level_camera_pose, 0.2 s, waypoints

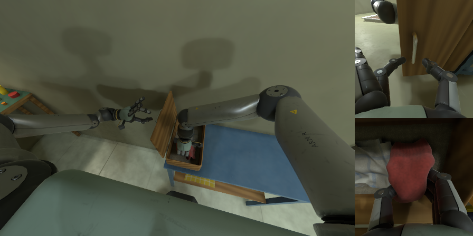R 39 685 289, 0 100 0, -17 0 -99, 14, tips 0 -20 145, 23 10 146, 0 12 147, -23 9 147. L -152 487 399, 100 -1 -4, 1 100 0, 34, tips 0 27 145, 23 -103 129, 0 -25 146, -23 -102 129. Base. Camera 731, 0 79 62, 100 0 0
R510671322500600500483500401014t500500500i500500500m500500500r500500500 L462622350600499496501600500034t500500500i500500500m500500500r500500500 B500500500

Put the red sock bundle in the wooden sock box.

R510675322500600500483500401012t500501500i500500501m500499500 L462622350600500496500600500034t500500501i500501500
